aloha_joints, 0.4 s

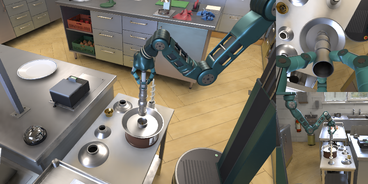R joints -10 26 110 -23 -101 -155, 525 32 327, 0 -1 -100, -89 45 0, 29, tips 0 -20 152, 20 12 152, -22 13 151. Torso joints 815. Base. Camera 503 794 881, 5 -78 -62, -100 -7 2
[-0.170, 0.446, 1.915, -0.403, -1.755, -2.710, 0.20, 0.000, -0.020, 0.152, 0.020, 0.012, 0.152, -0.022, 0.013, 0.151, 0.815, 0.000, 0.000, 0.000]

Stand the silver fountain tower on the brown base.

[-0.243, 0.432, 1.900, -0.379, -1.724, -2.708, 0.10, 0.000, -0.002, 0.143, -0.003, -0.002, 0.138, 0.002, 0.000, 0.138, 0.816, 0.000, 0.000, 0.000]
